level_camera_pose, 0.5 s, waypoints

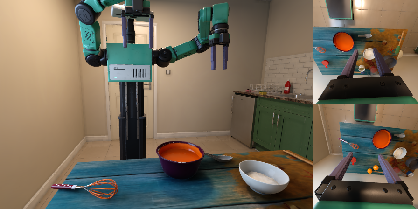R -67 -115 600, 0 100 0, 99 0 13, 80. L 281 -45 736, 4 100 -3, 97 -3 25, 47. Camera 398, 0 17 99, 100 0 0
R483471400500600500599500513080 L570489434504600497597497525047

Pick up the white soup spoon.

L568535431524597492571489570047
